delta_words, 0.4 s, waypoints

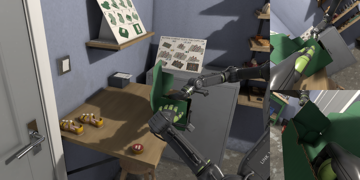R 208 583 996, -34 91 -25, -76 -42 -50, 0, tips 21 44 80, 17 50 125, 6 44 74, -10 41 66, -22 39 60. L 163 532 789, 14 90 41, -28 43 -86, 30, tips 55 -104 74, 26 -143 97, 4 -153 102, -17 -145 97, -40 -123 85. Base. Camera 1515, 1 41 91, 100 -1 0

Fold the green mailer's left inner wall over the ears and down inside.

R right 1 down 22 away 1 tipaway 1 tipright 2t501500501i498507501m500500500r500500501l500500501 L right 6 up 7 away 28 tipnear 9 tipleft 3 open 1t500500500i501500499m499498498r500501500l500501501 B500500500
